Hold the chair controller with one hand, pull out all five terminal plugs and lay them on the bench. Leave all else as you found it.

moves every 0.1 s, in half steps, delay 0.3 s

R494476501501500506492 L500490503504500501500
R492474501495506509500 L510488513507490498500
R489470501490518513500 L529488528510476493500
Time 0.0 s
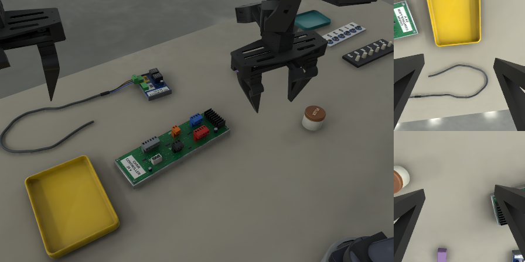C547 R536606363502600500408502460066 L446584339500600498408499461066

R482468504482530517500 L550488543514458488500
R478468509475542519500 L568490552518446483500
R475466509471550521500 L580490556519434479500
R471464511469556521500 L592492558517426475500
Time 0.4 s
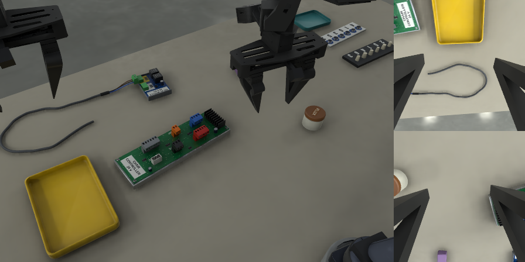C547 R535606362500600495406498466058 L448584341502600501413502450066

R467462510465560523500 L600496557513418470500
R463460512460564522500 L609500556511412466500
R461462518459568521500 L613506549506410462500
R461462525457572520500 L614514542502408458500
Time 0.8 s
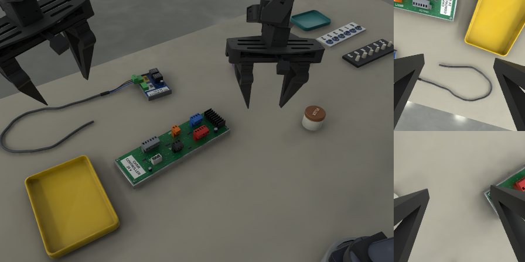C547 R531607363490598480401489496058 L461585349511599510443515419066

R460462530458572518500 L614520535496410456500
R460460535458570518500 L609522528493412454500
R464462538462568516500 L605520525491416456500
R466464542463564515500 L598518520488422456500
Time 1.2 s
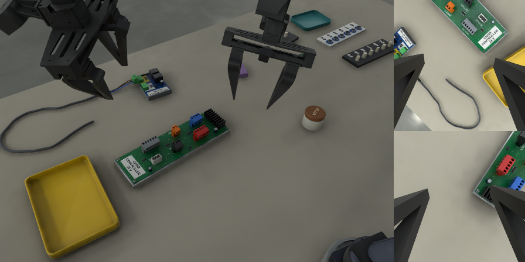C547 R526607366473590466408487537058 L478588356524595520497522402066

R470466540467558513500 L588516517488432460500
R474468538470550512500 L576514513487442465500
R481470531478538509500 L557508508492458474500
R487470520
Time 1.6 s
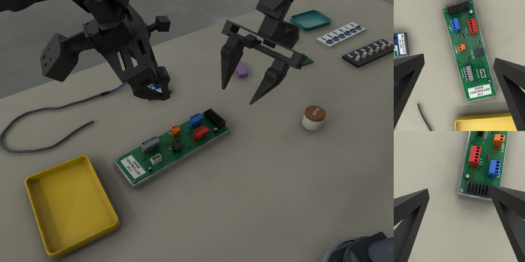C547 R521608372457581461428495569058 L493592359534590527545510411066

R491470511 L519496502
L509494502501498496500
hold
L507492500501500498463
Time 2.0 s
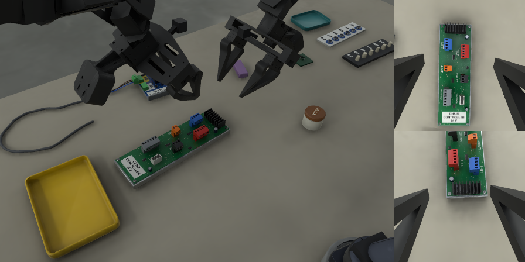C547 R519608375450577461439500579058 L500594360538587531561501421066

R488476499500502507500 L507498508502500501500
R478484493501500508500 L511506516501500506500
R470494487 L516520528498500509500
R465504480501498508500 L524532541499500512500
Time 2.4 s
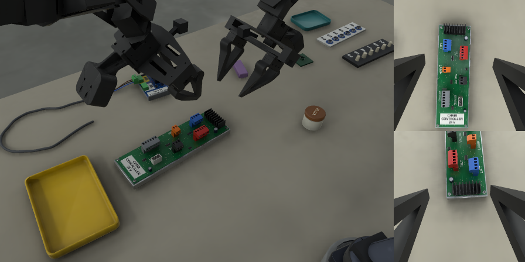C547 R519608375449577461439501579058 L500595360538587530562500421055

R461508478501496508500 L526548548499498512500
R463512479 L525558549499498512500
R469512484 L524558544497498513500
R474510488 L522550534495500514500
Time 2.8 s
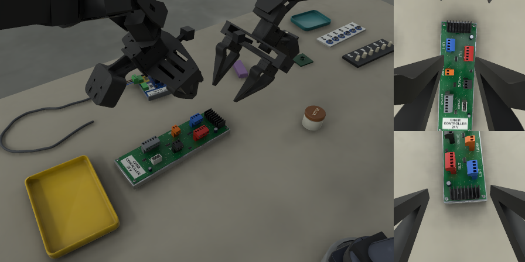C547 R516611373449576461439500579058 L501602365532591527562501422029

R480506490 L521538526495500514500
R485504493 L517524518496500512500
R488496493501498506500 L515508514498500509500
R491492495 L513496510
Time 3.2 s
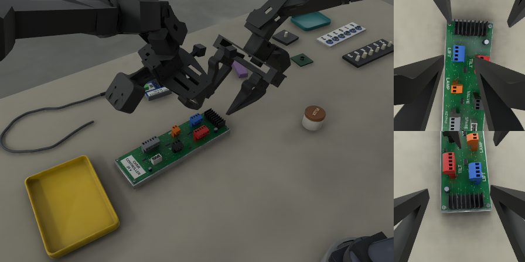C547 R513617371449576460439500579058 L503614370524594523563503423029

hold
hold
R491482495 L508484509
R492490497 L508492506503500500500
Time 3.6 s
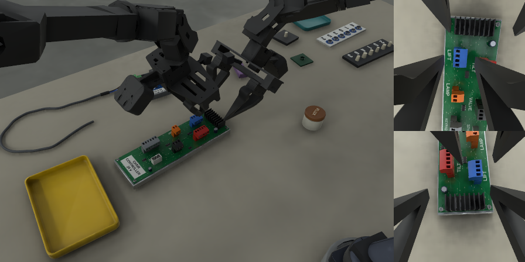C547 R513619371449576460438500579058 L504617370519596520563503423029

R497500498 L506502502
R497510500500500503500 L506510502
R499518502 L508516503
R497516500 L507518500503502500500
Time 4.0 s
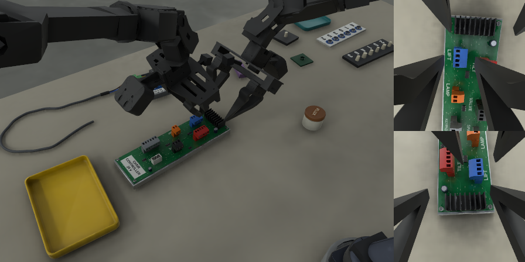C547 R512619371449576460438499578058 L504618370519596520563504423029

R496508502 L509514502
L509508502
L507502500
R496490502 L507498500
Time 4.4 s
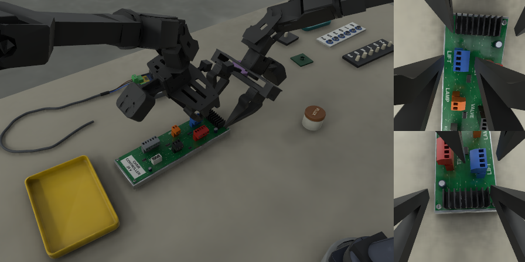C547 R513624371449576460438500579058 L504622370519596520564504423029

hold
hold
R496488502502500504460
R496486502502500504460
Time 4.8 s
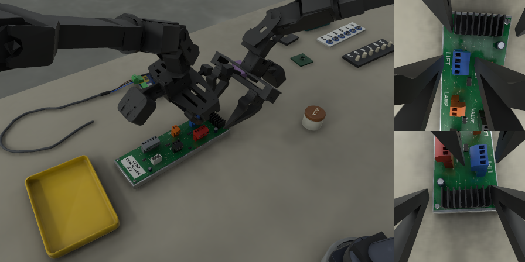C547 R513625371449576460438500579058 L504623370519596520563504423029

R496486502502500504460
hold
hold
R496484499500500503460
R496484499500500503460
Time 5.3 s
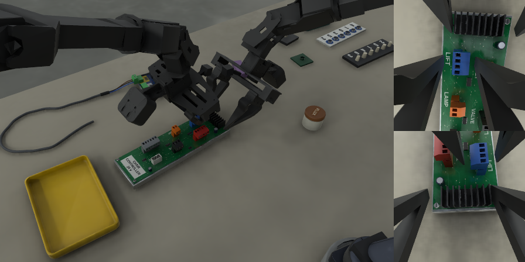C547 R513625371449576460438500579056 L504623370519596520563504423029

R496484499500500503490
R496484499500500503490
R496484499500500503490
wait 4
L511488499
L514486495500502500471
L514484495
hold
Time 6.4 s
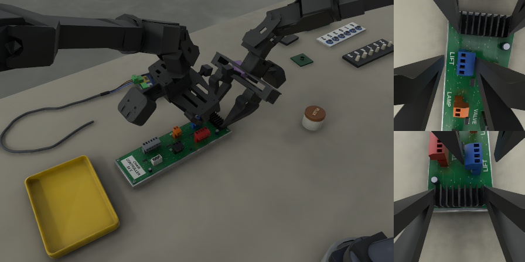C547 R513625371449576460438500579044 L504623370519596520563504423029

hold
hold
hold
R497490498 L511478509505500496500
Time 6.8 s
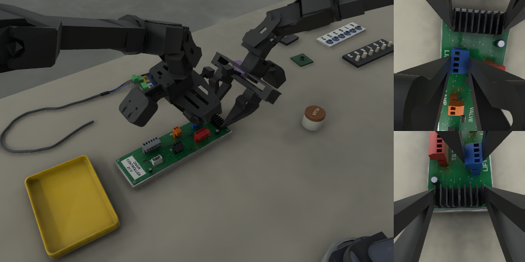C547 R513625371449576460438500579044 L505623369518597519563503422014

R504516488502498494500 L517456518512500494500
R513546480503494482500 L521430529519498489500
R525572474501494476500 L515416529525498484500
R536590470501492473500 L510410530529498479500
R538590466 L518424532523498483500
R536588462 L529438535513498493500
L532442534506498502500
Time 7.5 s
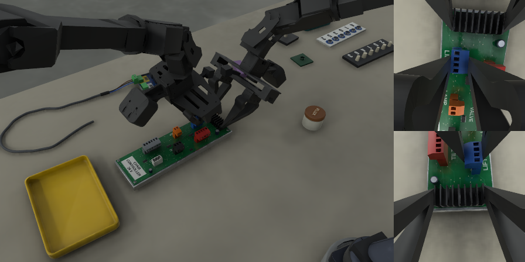C547 R513626371451578461439502579043 L505623369518596519563504422014

L529440535502500507500
R538588466 L518424532512500497500
R542590469 L508408529525500484500
L504404528534500473500
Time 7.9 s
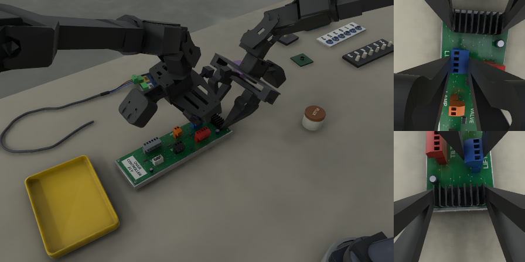C547 R513626371452578461439501579044 L505623369516597517563503423014

L505406529536498470500
R538588466 L516420532526498479500
R538586464 L529434535514498495500
L532434537504498508500
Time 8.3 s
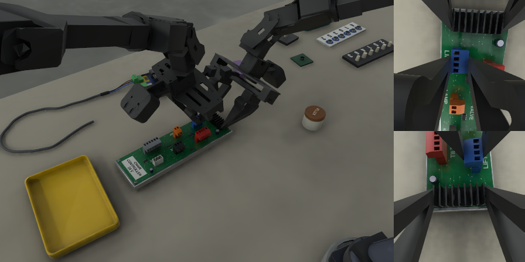C547 R513626371451578461439501579044 L505623369518597518562503422014

L532432534501500511500
R538588466 L520414530511500499500
R542588469 L508398529523500483500
R540590470498492476500 L506394528527500478500
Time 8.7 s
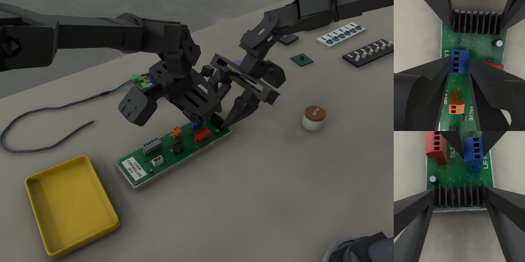C547 R513626371451578461439501579044 L505623369515598516563502422014

hold
hold
R539592472500492477500 L505402526526498482500
R539596472 L503408525527498481500
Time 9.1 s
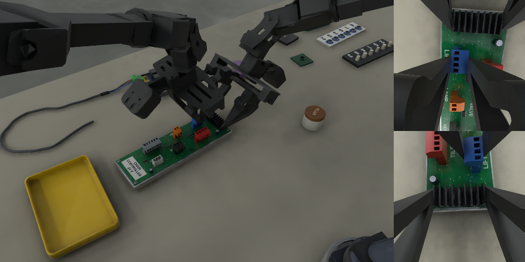C547 R513626371451578461439501579044 L505622369515598514562501422014

L502408524532498474500
L503416525534500473500
R536594470 L508470519514500488500
R534592466499492479500 L521502516496500505500
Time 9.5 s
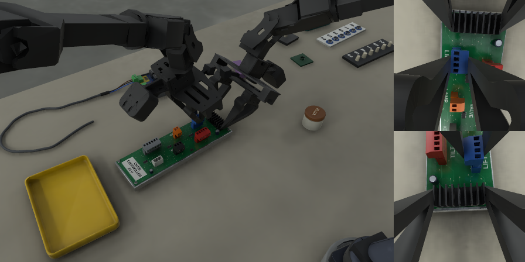C547 R513626371451578461439501579044 L505619369520596519562502422014

L524502511485500516500
L522496507484502521500
R537594468 L507466500497502508500
R539596472500494477500 L490444500510500493500
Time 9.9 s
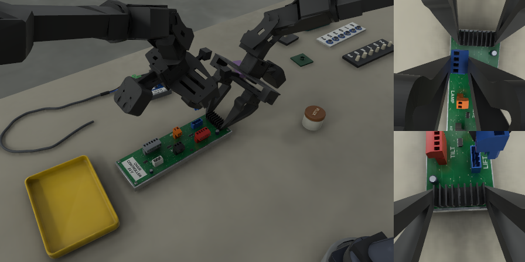C547 R513626371451578461439501579044 L506616372524594524563503423014

L485442503515498487500
hold
L491460508512498491500
hold
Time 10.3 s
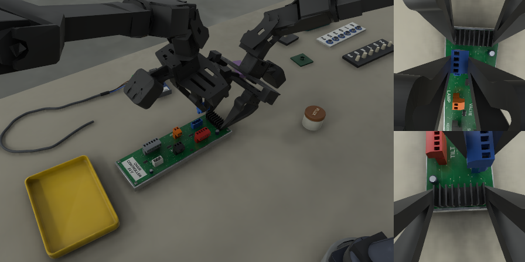C547 R513626371451578461439501579044 L507616371519596518562503421014

hold
L490474523505500496500
L478480539502500497500
L459494560
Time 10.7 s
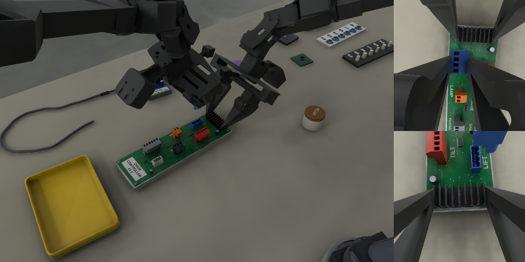C547 R513626371451578461439501579044 L505614371522595521562503422014

L447516573
L450532565504498498500
L463540552504498498500
L478544531501500498500
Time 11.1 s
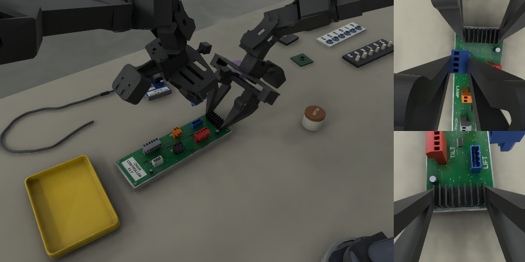C547 R513626371451578461439501579044 L502614375522595520562502421014

L491540515500500500500
L497528510
L500514510501500498500
hold
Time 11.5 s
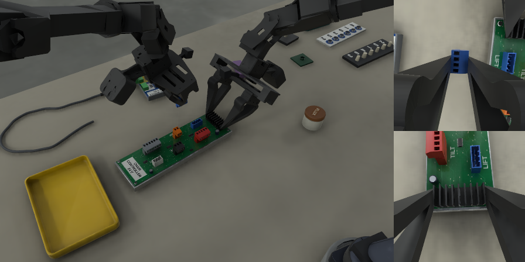C547 R513626371451578461439501579044 L496624381522596519562502421014

hold
hold
L498490509504500498515
hold
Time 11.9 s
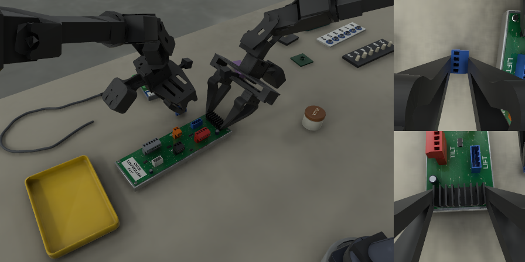C547 R513626371451578461439501579044 L496628381522596518562501421014

hold
hold
L498484509
L503456510506500499500
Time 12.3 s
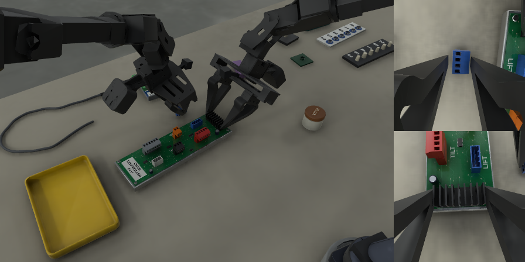C547 R513626371451578462439501579044 L496628381522596518561501421029

L510426507507500500500
L516404495506500502500
L528392476508500503500
L547408445
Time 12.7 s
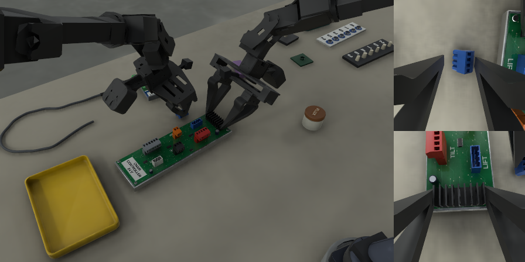C547 R513626371451578462439501579044 L495628381521596517561500421029

L560432422
L562458409507504500500
L556474417506504502500
L540496438505502504500
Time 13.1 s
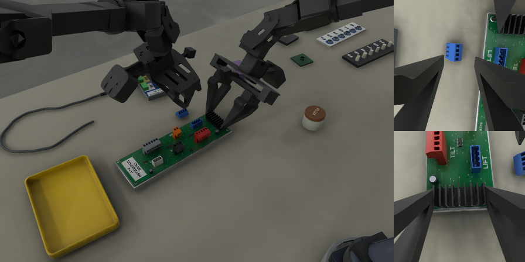C547 R513626371451578462439501579044 L498618375518597517562502422029

L524514458504502505500
L513520480
L506514495503500502500
L508508503503500502500
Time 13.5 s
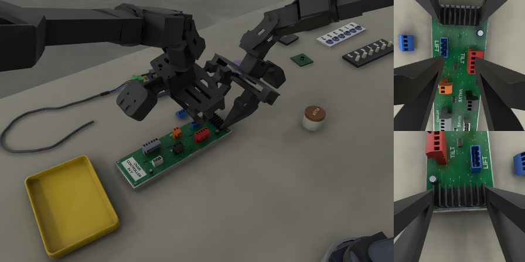C547 R513626371451578462439501579044 L506619362516597516561503421029

L511500509503500502500
hold
hold
L513484510
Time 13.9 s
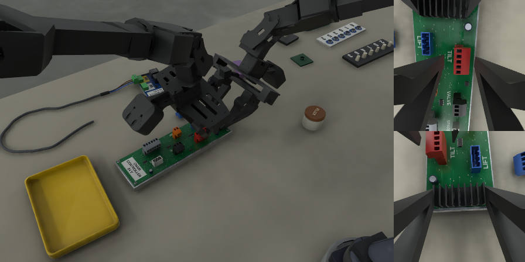C547 R513626371451578462439501579044 L507622361513598516561505421029

hold
hold
L511486506504500498500
L511486506504500498471
hold
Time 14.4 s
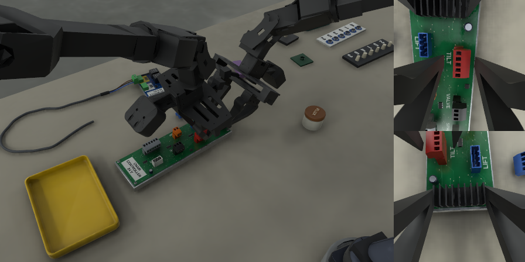C547 R513626371451578462439501579044 L507623361512598516561506421029

hold
L511486506
hold
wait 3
R538594474 L510482510
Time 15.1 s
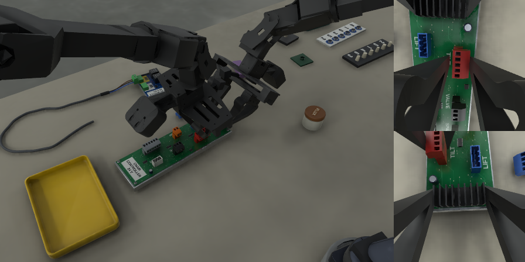C547 R513626371451578462439501579044 L507623360512598516561506421015

R535590474 L515462517509500495500
R531588473499494479500 L519442525513500493500
R534590468497492478500 L524446528511500496500
R537592465 L528450529507502500500
R540596468497492475500 L518438526512500494500
R540598470 L509426522519500485500
L504422521528500476500
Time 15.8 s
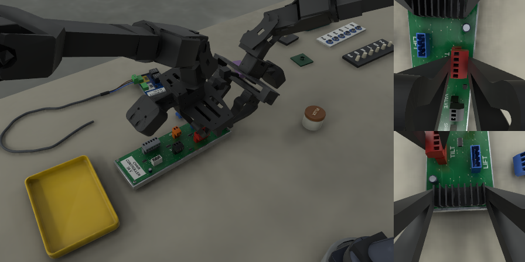C547 R512626371451578462439501579044 L507623360510598515561506421014

L506424522531500473500
R540596468 L518438526522500481500
R538594464498492476500 L527452531509500495500
L530454530501500506500
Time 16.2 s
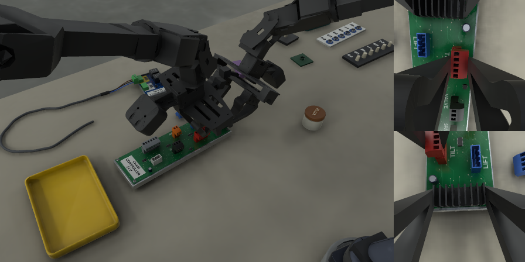C547 R512626371451578461439501580044 L507622360514597518561506421014

L530454530498500509500
R538596466 L519440525508502499500
R540598470 L507426520522502484500
L504422521531500473500
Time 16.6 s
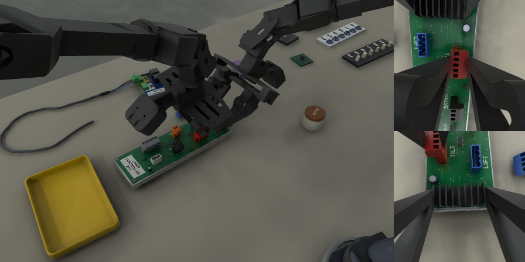C547 R512626371451578461439501579044 L507622360509599513562505421014

L506424522533500470500
R538596466 L516436525522500481500
R538594464 L528450529510500497500
R536594462 L530452530500500510500
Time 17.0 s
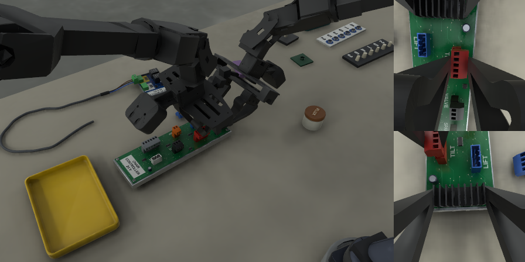C547 R512626371451578461439501580044 L507622360514597517561505421014

L529450528497500513500
R538596466 L519434525507502500500
R540598470 L508420519519502485500
L505418519523500480500
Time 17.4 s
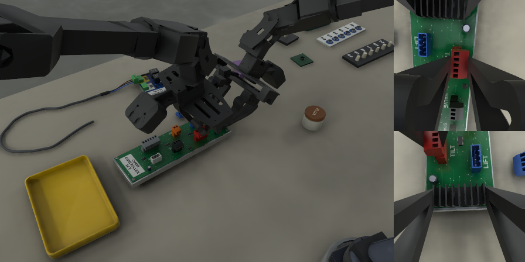C547 R512626371451578461439502580044 L507622360508599512561505421014

hold
L505420519
hold
L497470510
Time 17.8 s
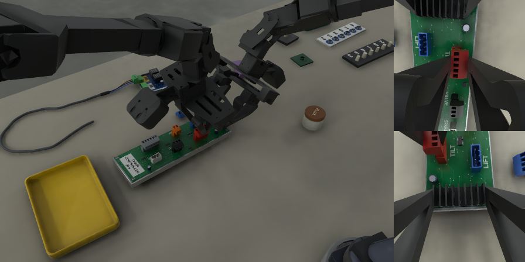C547 R512626371451578461439501579044 L508618361512598516561506421014

L488480519504500495500
L474490531500500497500
L452492546
L434492560500496497500
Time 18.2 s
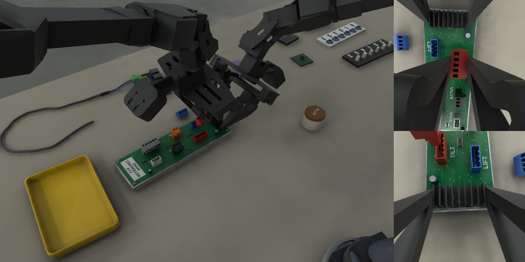C547 R512626371451578461439501579044 L508615362514597518561506421014

L424496570
L420506572
L432524559501496496500
L448540541500496497500
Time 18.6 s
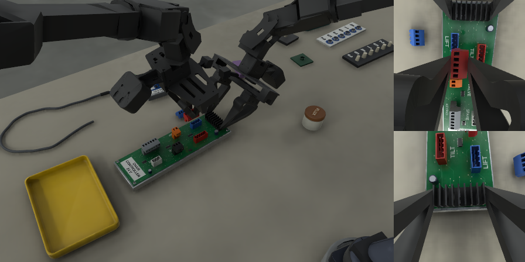C547 R512626371451578461439501579044 L499616368514598516561504421014

L471544525500496497500
L488538516500498497500
L497526510
L497516508500498497500
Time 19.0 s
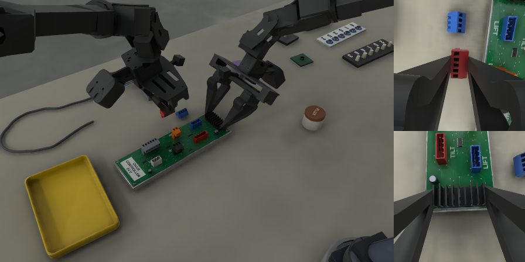C547 R512626371451578461439501579044 L489623375514598514563503422014

L495504509
L495498509
hold
hold
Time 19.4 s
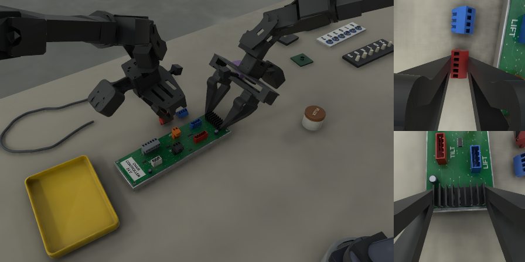C547 R512626371451578461439501579044 L489627375515598513563501422014

L497498508501500498515
hold
hold
hold
L501470511506498499500
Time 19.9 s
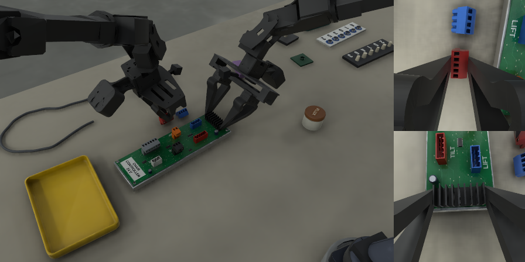C547 R512626371451578461439501579044 L489628375515598513563501422023

L510436513506500502500
L518410503505500504500
L526394482504502505500
L534402456502502504500
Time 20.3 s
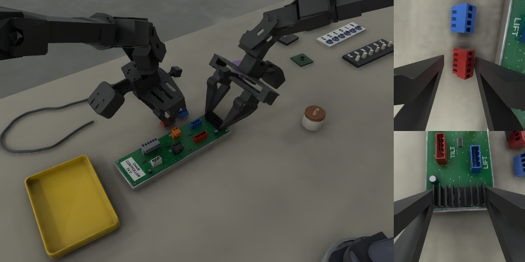C547 R512626371451578461439501579044 L489628375514598512563500422029

L539428436501502506500
L536464434501502506500
L530500445497502508500
L523514467498502506500
